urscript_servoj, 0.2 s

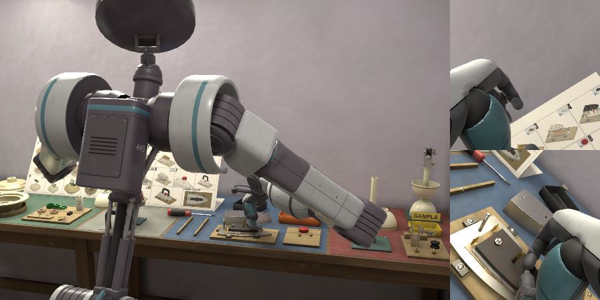R joints 56 46 -57 115 35 -65 33, 635 -115 36, -1 -3 -100, 89 46 -2, 0, tips 24 44 134, 27 72 136, 8 54 88. L joints 68 44 -32 106 26 -76 40, 844 300 344, 36 5 -93, -93 -10 -36, 39, tips 22 -17 145, 22 -99 147, 9 -54 92. Torso joints 505. Base. Camera -988 -625 677, 92 35 -20, 35 -93 0
servoj([0.9742, 0.7963, -0.9886, 2.0045, 0.6128, -1.1336, 0.5680]) # right
rq_move(255) # right
set_thumb([0.024, 0.044, 0.134]) # right
set_index([0.027, 0.072, 0.136]) # right
set_middle([0.008, 0.054, 0.088]) # right
servoj([1.1866, 0.7614, -0.5639, 1.8469, 0.4514, -1.3321, 0.7006]) # left
rq_move(172) # left
set_thumb([0.022, -0.017, 0.145]) # left
set_index([0.022, -0.099, 0.147]) # left
set_middle([0.009, -0.054, 0.092]) # left
set_torso([0.505])
set_base([0.000, 0.000, 0.0000])

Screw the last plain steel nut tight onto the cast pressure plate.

servoj([1.0541, 0.8402, -1.0463, 1.9263, 0.9373, -0.9642, 0.1258]) # right
set_thumb([0.025, 0.049, 0.132]) # right
set_index([0.028, 0.066, 0.134]) # right
set_middle([0.008, 0.054, 0.091]) # right
rq_move(171) # left
set_thumb([0.022, -0.018, 0.146]) # left
set_index([0.022, -0.098, 0.147]) # left
set_base([0.000, 0.000, -0.0001])
